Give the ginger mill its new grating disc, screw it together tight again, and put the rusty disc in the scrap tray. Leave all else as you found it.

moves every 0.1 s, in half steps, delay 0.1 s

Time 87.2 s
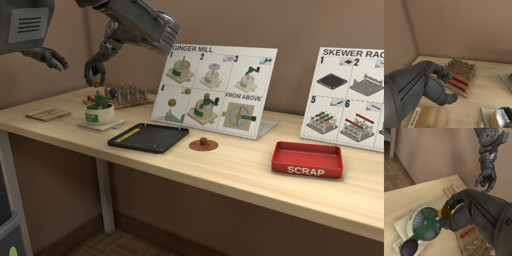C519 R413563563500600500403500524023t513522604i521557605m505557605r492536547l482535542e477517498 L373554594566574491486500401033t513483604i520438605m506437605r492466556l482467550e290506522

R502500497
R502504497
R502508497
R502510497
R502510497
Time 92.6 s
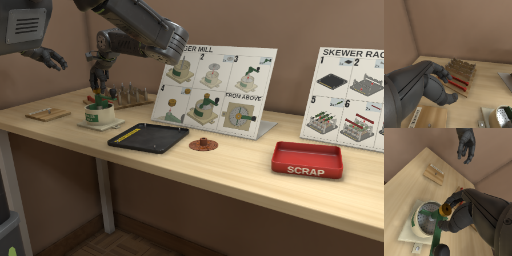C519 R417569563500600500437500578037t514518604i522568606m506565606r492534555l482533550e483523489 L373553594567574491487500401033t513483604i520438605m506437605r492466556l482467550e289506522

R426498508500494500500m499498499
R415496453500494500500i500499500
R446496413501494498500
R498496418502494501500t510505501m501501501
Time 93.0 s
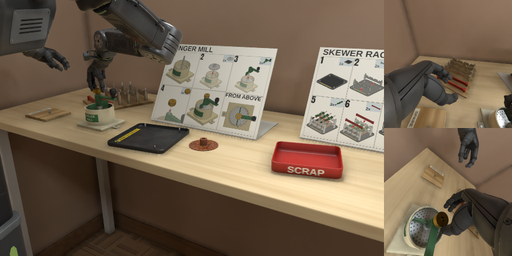C519 R411569565500600499434501575040t502509604i520561605m505561605r492534555l482533550e477522494 L374554595566574491486500401033t513483604i520438605m506437605r492466556l482467550e290506522

R557498458502494501500t510509500
R585500517500494500500t502503500
R575502570499494502500
R534502584498496499500m498491498
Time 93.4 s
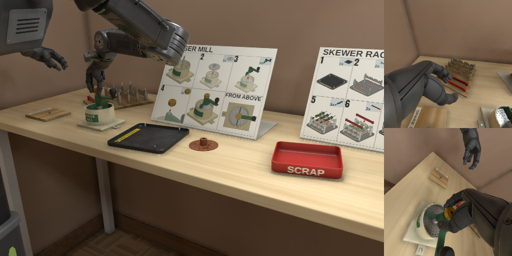C519 R415568559500600500431499572038t514517604i521565606m508572607r492534555l482533550e483523488 L373553594567574491487500401033t513483604i520438605m506437605r492466556l482467550e289506522

R474502561500496500500t499499500i497493499m498490498e450486552
R429498504500494500500m499498499
R418496442501494498500
R453496413503494500500
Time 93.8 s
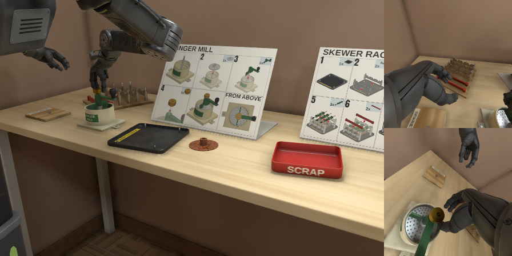C519 R411569566500600500429500570036t504512604i520561605m505561605r492534555l482533550e478521495 L374554595566574491486500401033t513483604i520438605m506437605r492466556l482467550e290506522

R507496415502494501500t509505500i500501500
R556498463502494501500t509510500
R588500527499494502500t502503500
R568502572497494500500
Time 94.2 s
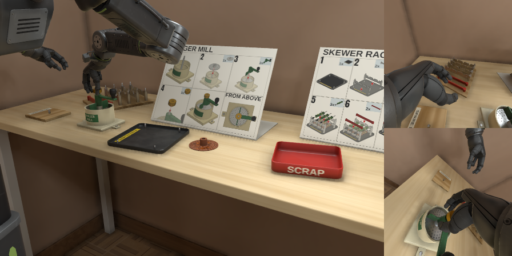C519 R414568558500600501426499567035t514518604i520562605m507570606r492534555l482533550e484521489 L373553594567574491486500401033t513483604i520438605m506437605r492466556l482467550e289506522

R525502589498494499500t499499500m498492499
R473502555500494500500i498492500m499491499
R426498494502494501500m500498500
R423496439503494500500i500499500
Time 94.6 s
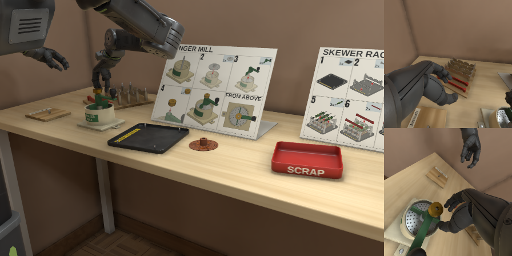C519 R415569569499600499424500565032t513517604i520562605m505561605r492534555l482533550e480519495 L374554595566574491486500401033t513483604i520438605m506437605r492466556l482467550e290506522

R459496406501494498500m500502500
R509496419500494500500t510505501e546500460
R564498469500494500500t509510500
R582500531499494502500t502503500
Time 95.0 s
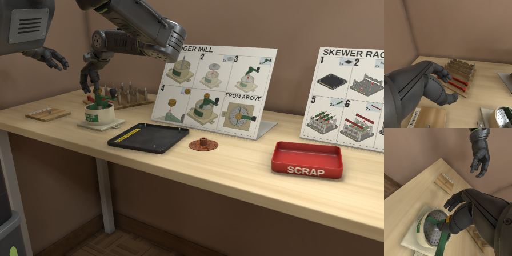C519 R412569557500600501422500562033t513516605i520562605m505562605r492534555l482533550e483521491 L373553594566574491486500401033t513483604i520438605m506437605r492466556l482467550e289506522

R563502582499494502500
R520502589500494500500t498499500m498491499
R466502554500496500500i498493500m499491499
R430498492500494500500m500498500
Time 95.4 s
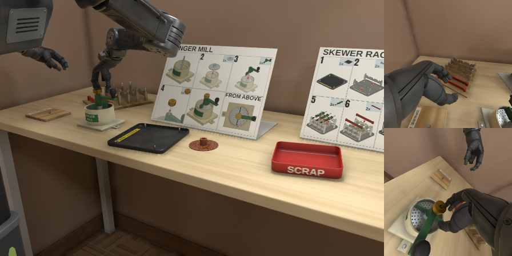C519 R417569567499600500419500559033t513517604i520563605m505563605r492534555l482533550e481518494 L373554595566574491486500401033t513483604i520438605m506437605r492466556l482467550e290506522

R426496428501494498500i500499500
R466494406501494498500
R521496417502494501500t510505501
R562498472500494500500t510509500
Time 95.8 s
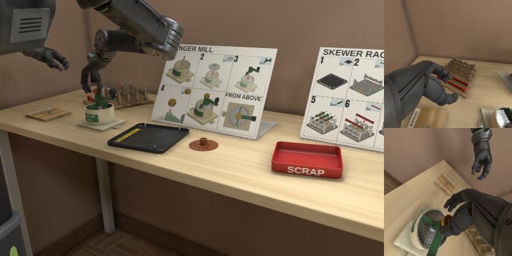C519 R410569558500600500417500556034t511514605i520561605m505561605r492534555l482533550e481520492 L374553594566574491486500401033t513483604i520438605m506437605r492466556l482467550e289506522

R581500542499494502500t502503500
R555502583499494502500
R509502593500496500500t498499500e446482557
R465502552500496500500m499492499e448490548
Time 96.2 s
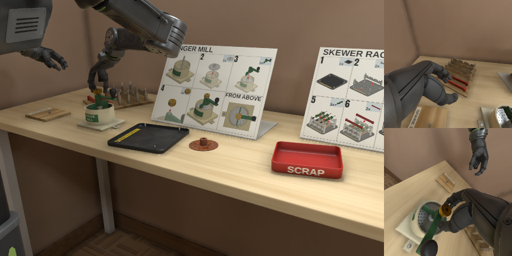C519 R417569564500600500415500553036t513517605i522568606m506565606r492534555l482533550e482519493 L373553594567574491487500401033t513483604i520438605m506437605r492466556l482467550e290506522

R428500482500494500500m500498500
R435496427501494498500
R475496398501494498500m500501500
R524496420500494500500t510505501
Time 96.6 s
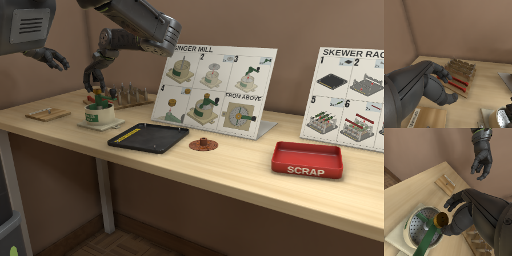C519 R409569561500600500414500550040t506509604i520562605m505561605r492534555l482533550e479519495 L374554595566574491486500401033t513483604i520438605m506437605r492466556l482467550e289506522

R569498480500494500500t509509500
R574500544499494502500t502503500
R548502592499494502500
R515502579500496500500m498491499
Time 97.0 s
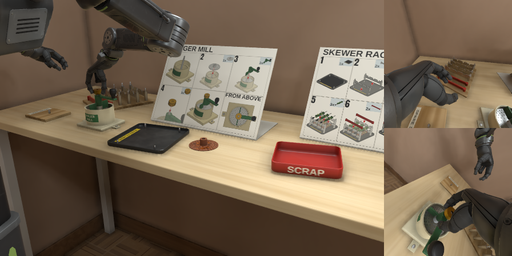C519 R416569562500600500411500546039t513517605i522568606m506568606r492534555l482533550e482518494 L373553594567574491487500401033t513483604i520438605m506437605r492466556l482467550e289506522

R487502520m499491499
R472498471m500498500
R476496459
R486496469m500501500
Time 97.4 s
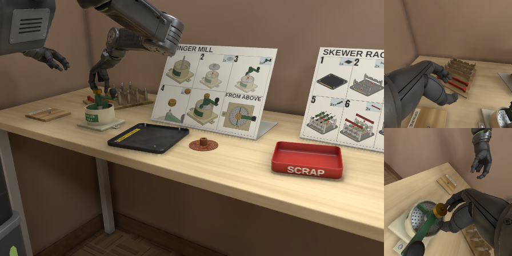C519 R415569565500600500411500546032t513517605i520562605m505561605r492534555l482533550e479518496 L374554595566574491486500401033t513483604i520438605m506437605r492466556l482467550e290506522

Rm500501500
hold
R502500501
Re499492504
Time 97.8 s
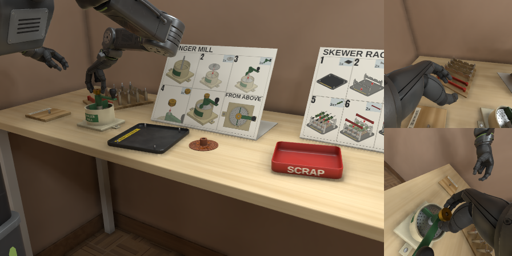C519 R414569562500600500411500546032t513517605i520562605m505562605r492534555l482533550e480518495 L373554594566574491486500401033t513483604i520438605m506437605r492466556l482467550e290506522

hold
hold
hold
hold
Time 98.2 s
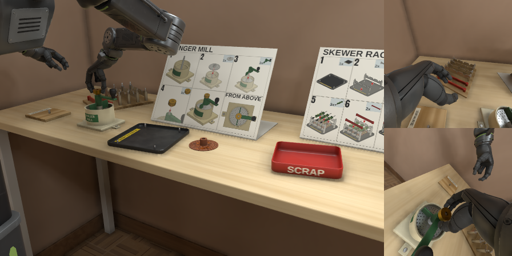C519 R414569563500600500411500546032t513517605i520562605m505562605r492534555l482533550e480517495 L373553594566574491486500401033t513483604i520438605m506437605r492466556l482467550e290506522

R517500531
R526500555
R496498542500498500500
R453498502
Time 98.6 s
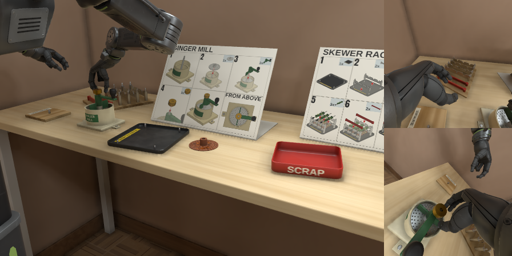C519 R416569569500600500411500546032t513517605i520562605m505562605r492534555l482533550e477516498 L374554594566574491486500401033t513483604i520438605m506437605r492466556l482467550e290506522

R440498444500496500500
R459498403
R509498409
R549498442500498503500t514509501
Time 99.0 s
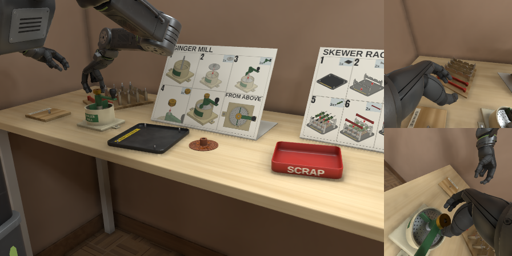C519 R410569559500600500410500544037t509512605i520562605m505562605r492534555l482533550e480518495 L374554595566574491486500401033t513483604i520438605m506437605r492466556l482467550e290506522

R572498515500498500500t506505500
R562500573500496500500t501501500
R519500593e449482554
R477502576500498500500m497489498
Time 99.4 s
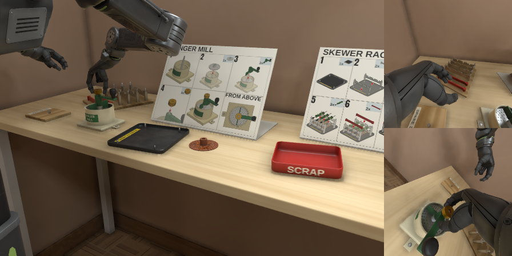C519 R417569565500600500409500542037t514517605i522568606m506565606r492534555l482533550e480517496 L373553594567574491487500401033t513483604i520438605m506437605r492466556l482467550e290506522

R441500511500498500500t499500500i498493499m499496499
R430496444m500499500
R463494404501498498500i499500500
R508496400500496500500i500501500
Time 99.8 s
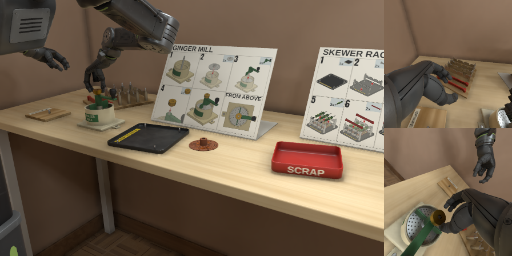C519 R410570563500600500409500541040t502509604i520561605m505561605r492534555l482533550e478517497 L374554595566574491486500401033t513483604i520438605m506437605r492466556l482467550e290506522

R549496452t513509500
R577500518t505505500
R557502577499496502500t501501500
R520502601
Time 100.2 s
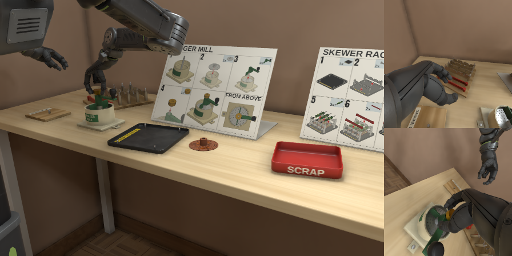C519 R416569560499600500408500539039t514517605i521566605m508572607r492534555l482533550e482517494 L373553594566574491486500401033t513483604i520438605m506437605r492466556l482467550e290506522

R475504569i499496500m497489498e438490551
R437500510500498500500i498492500m499496499
R438498440t499500500i500498500m500499500
R462494398503496500500m500501500
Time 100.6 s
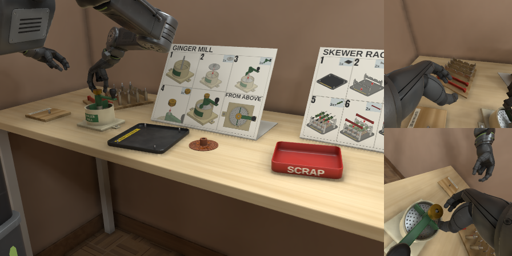C519 R411570567500600499407500538033t509515605i520561605m505561605r492534555l482533550e476516499 L374554595566574491486500401033t513483604i520438605m506437605r492466556l482467550e290506522

R512496409t504502500
R553496447t512508500
R570500524500498500500t505505500
R559502581497496500500t501501500
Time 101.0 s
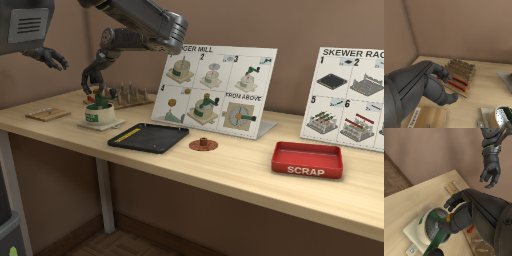C519 R414569556500600501407500537033t513516604i520561605m505562605r492534555l482533550e483517494 L373553594566574491486500401033t513483604i520438605m506437605r492466556l482467550e289506522

R513502595t499500500
R471504574498498499500m498489499e430488555
R441500505i497492499
R433498439503498500500i499498500m500499500
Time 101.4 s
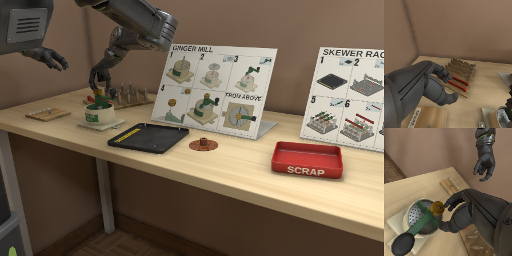C519 R414570569499600499406500534032t513517604i520562605m505562605r492534555l482533550e476516499 L373554595566574491486500401033t513483604i520438605m506437605r492466556l482467550e290506522

R470494401
R514496403502496501500i500501500
R553498455t514508501
R575498524t506505500
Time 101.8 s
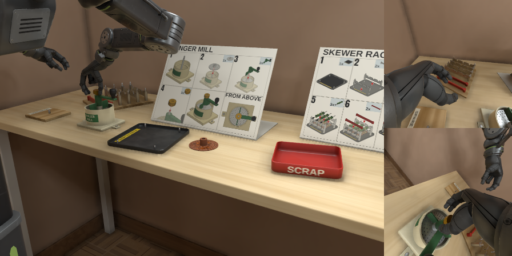C519 R411570557500600500406500533034t511515604i520562605m505562605r492534555l482533550e480516496 L374553594566574491486500401033t513483604i520438605m506437605r492466556l482467550e289506522

R551500582497496500500t501501500
R512502603
R468502571501498498500m497488498
R437502510i497492500e462496526
